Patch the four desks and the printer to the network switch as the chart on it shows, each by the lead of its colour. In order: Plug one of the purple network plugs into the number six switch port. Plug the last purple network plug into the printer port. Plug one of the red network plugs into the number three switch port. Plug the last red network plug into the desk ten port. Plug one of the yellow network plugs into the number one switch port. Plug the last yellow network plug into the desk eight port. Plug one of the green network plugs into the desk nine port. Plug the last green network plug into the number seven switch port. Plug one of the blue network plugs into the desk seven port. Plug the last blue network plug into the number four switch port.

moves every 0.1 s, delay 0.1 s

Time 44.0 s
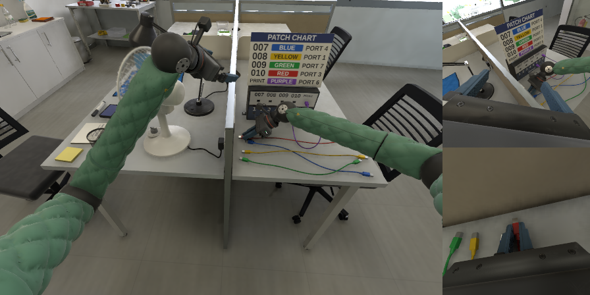C544 R529653432425565505507500600013e648598330 L505563411554541574565536433110e398630333

R504458499501508500500
R507456497500513500500
R509460498500517500500
R509470498500519500500
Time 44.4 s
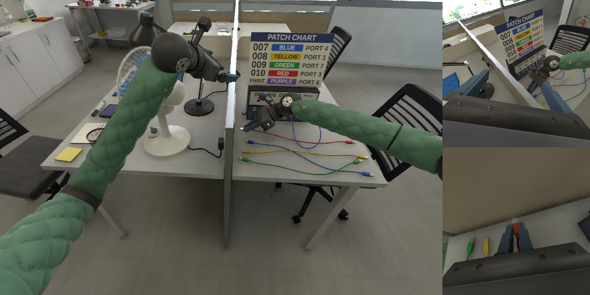C544 R531639431426566514518500598013e654590328 L505563411554541573565536433110e398630333

R509478498500520500500
R509484498500519500500
R510487498500519500500
R510489497500519500500
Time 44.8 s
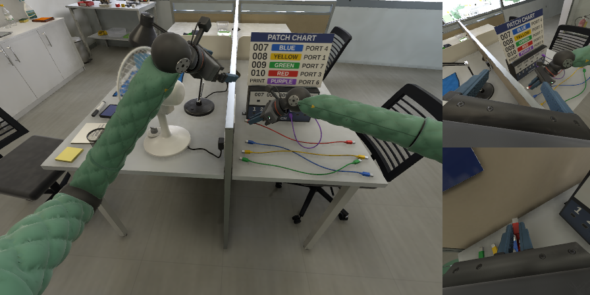C543 R535629431432566533544500590013e661581323 L505563412554541573565536433110e397630333

R510491498500520500500
R510493498500520500500
R511494499501520500500
R511495500500520499500e499507499
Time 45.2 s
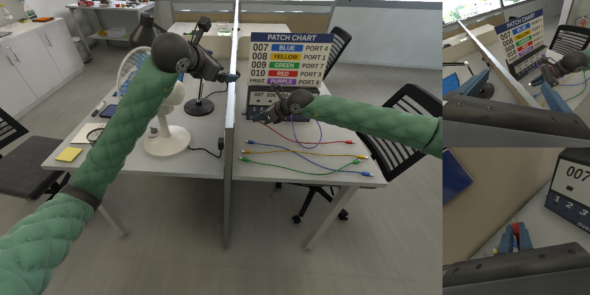C543 R539626431444565551568500574013e665578320 L505563412554541574565536433110e397630333

R510496500500520500500e497508501
R510496502500520500500
R512499503500520500500
R513501505500520499500
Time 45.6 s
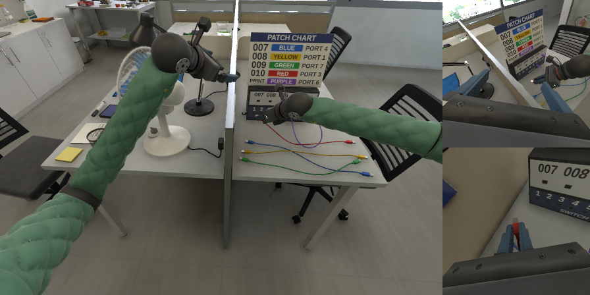C543 R544625431461565565585500552013e666581318 L505563412554541573565536433110e397630333

R514503507501520499500
R515506511501520500500
R517512516500520500500e485515511
R519518522500520500500e482515514
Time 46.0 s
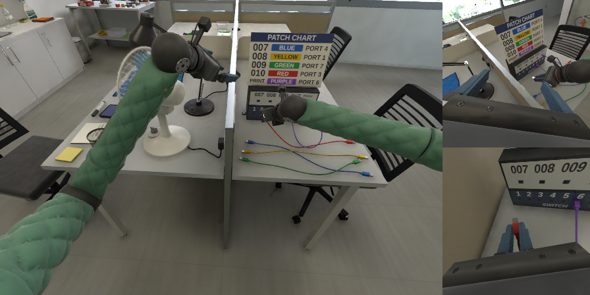C543 R550627435480565573597500526013e663587320 L505563412554541574565536433110e398630333

R520524530500519499500e479517516
R519527536500517499500e475519518
R515524536500512499500e475516518
R509518530501507500500e479512515
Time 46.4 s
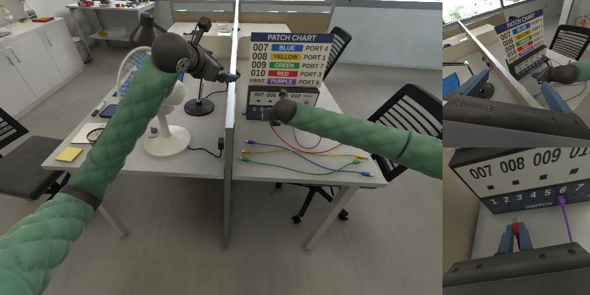C543 R559637447500566575600500499013e656593325 L505563412554542574565536433110e398630333

R504511521501503500500
R502506514
R500501506
hold
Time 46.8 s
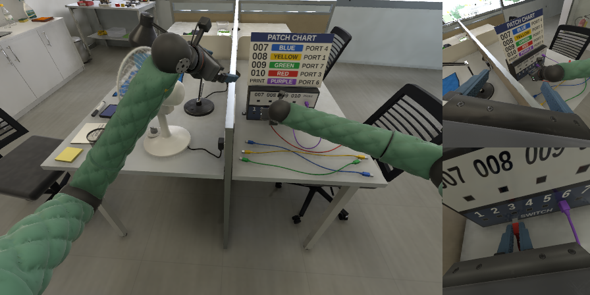C544 R562643457506565576600500493013e651596328 L505563411554542574565536433110e398630333

hold
hold
R499498503
R500498506500501500500
R500498507
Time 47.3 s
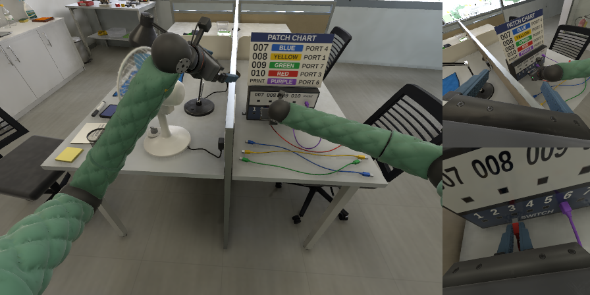C543 R562643458505565576600500493013e650596329 L505563411554541574565536433110e398630333

R500499506
R499498505
R499498504
hold
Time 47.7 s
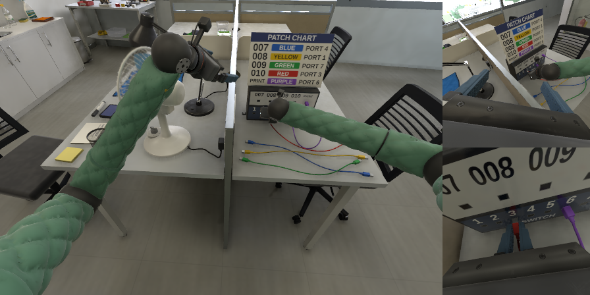C544 R562643461506565576600500492013e648596330 L505563411554541574565536433110e398630333

hold
hold
R500498505
R500498509
R500498511
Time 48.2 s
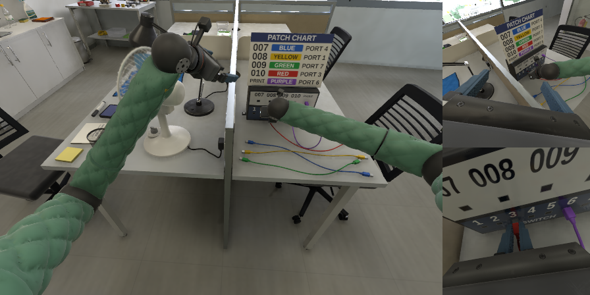C543 R562643462506565575600500492013e648596331 L505563412554541574565536433110e398630333

R500498511
R500498509
hold
R501498507
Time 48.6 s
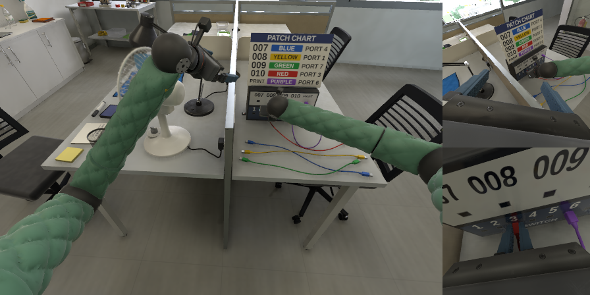C543 R562643464506566575600500492013e646596333 L505563412554541574565536433110e398630334

hold
hold
R500498503501500500500
R500498500500500500513
hold
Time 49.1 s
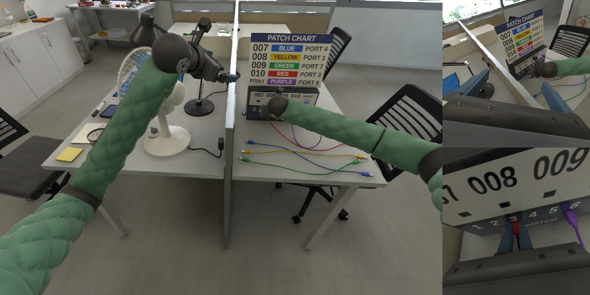C543 R562643464506567574600500492013e647596333 L505563412554542573565536433110e398630333

R499498500
hold
hold
hold
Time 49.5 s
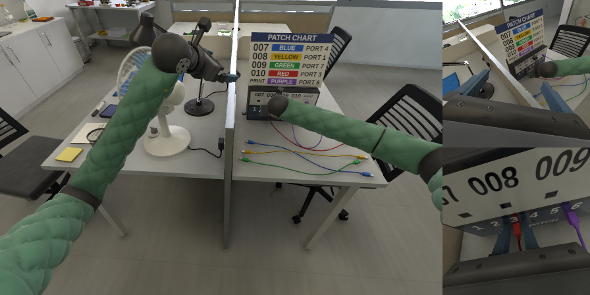C544 R562643464506567574600500492026e647596332 L505563411554542573565536433110e398630333

R500497496
R499490489
R500481479500501500500e507494497
R503470468500504500500e514490492
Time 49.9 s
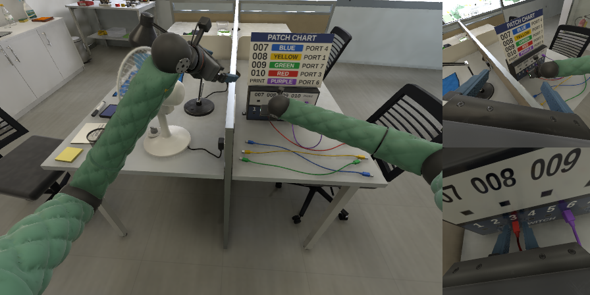C544 R562641461506567574600500492026e648595331 L505563411554541573565536433110e398630333

R509465461500506500500e517489489
R519463459500510500500e518488487
R528467462500514500500
R535474469500518500500
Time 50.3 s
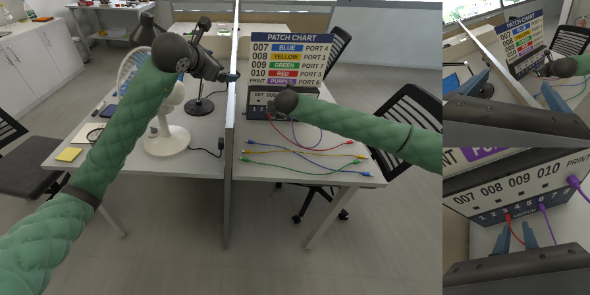C543 R568628446514566574598500481026e656590326 L505563411554541574565536433110e398630333

R539480475500520499500
R541487482500520499500
R543490485500521499500
R544493486500521500500e506497494
